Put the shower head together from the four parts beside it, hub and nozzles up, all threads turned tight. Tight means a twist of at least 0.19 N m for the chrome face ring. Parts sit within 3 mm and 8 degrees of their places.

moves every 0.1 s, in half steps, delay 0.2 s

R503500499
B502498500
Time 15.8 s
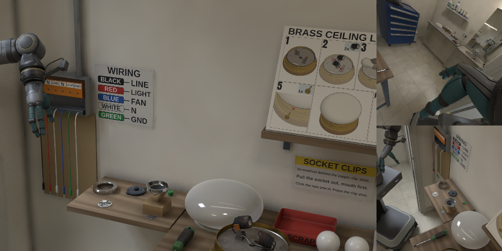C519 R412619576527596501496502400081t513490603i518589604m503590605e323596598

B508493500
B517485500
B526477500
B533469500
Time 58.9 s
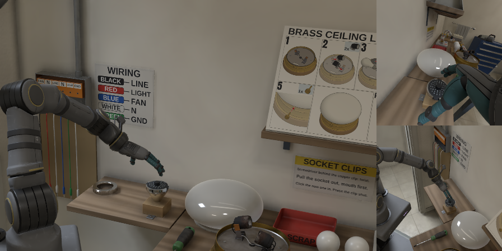C519 R473671633526586544586499450081t513483600i518595601m504596602e402597562

R445526543501418503500i500498501m500499500
R445528543500418500500t500501500i500500501m500500501
R444530545500418500500t500501500i500501499m500500501
R444532547500418500500t500503501i500498501m500498501
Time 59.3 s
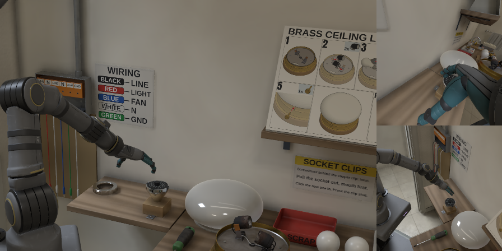C519 R464674640505586551600500490081t513483600i518593601m504594602e404594557

R445534549502420501500t500501501i500501500m500500499
R451530546498428499500i500499500m500499499
R458526540495440498500t500500501i500501499m500501499
R463524534491448496500m500501500e509514533
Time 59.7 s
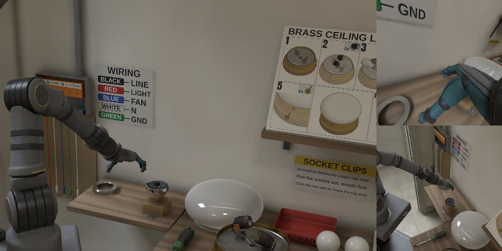C519 R454679647484586548595500532081t513485600i518593602m504593603e408594558

R461526533484452491500t500501500i500501500e483522543
R455534537473448481500
R451536539466448469500
R449540540460448458500
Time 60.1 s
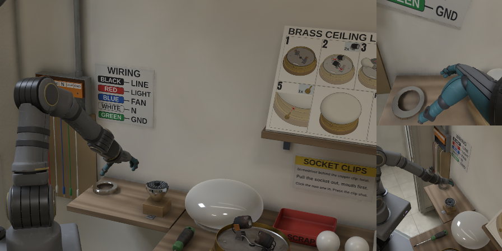C519 R448683653472588539581499559081t513485601i518594601m504594603e411596563

R451544539461452451500
R454550534461458450500
R466544526472468456500
R478532514482480472500
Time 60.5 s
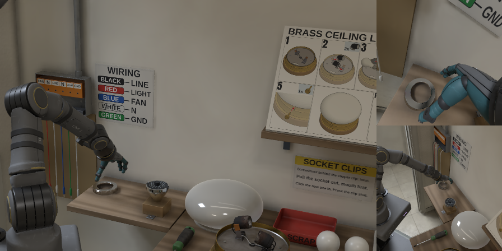C519 R440690659482597515562500579081t513485601i518594602m504595603e400603572

R490516507491490485500
hold
hold
hold
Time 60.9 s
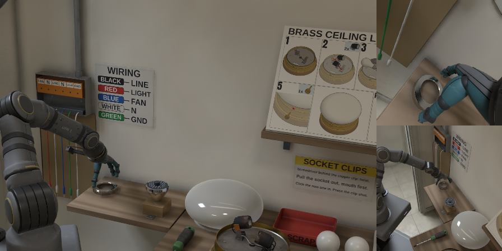C519 R436695661499600501550500587081t513485601i518594602m504595603e391611578

hold
R503516499
R503530499
R503538499
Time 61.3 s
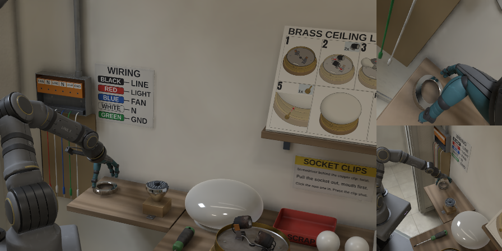C519 R436696662500600500550500587081t513485601i518594602m504595603e390611578

R503532499
R503520499
hold
hold
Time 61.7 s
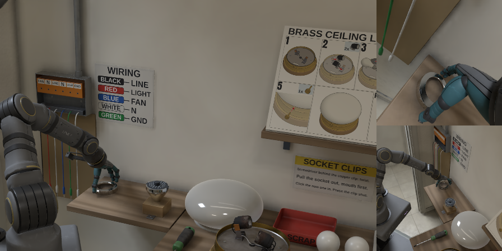C519 R436701662500600500550500587081t513485601i518594602m504595603e391613580

hold
hold
Rt500505502i500492503m500491502
Rt501509504m500491503
Rt502511503i500493503
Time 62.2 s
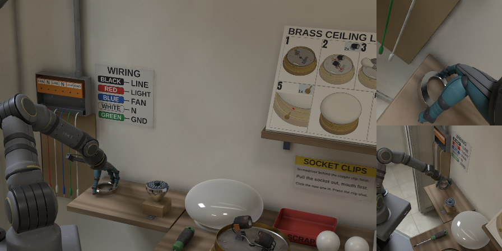C519 R436702662500600500550500587081t513485601i518593602m504594603e392613580

Rt502509502m500497501
Rt501508501i500497501
Rt501508501i500496502
Rt501508501i500494502
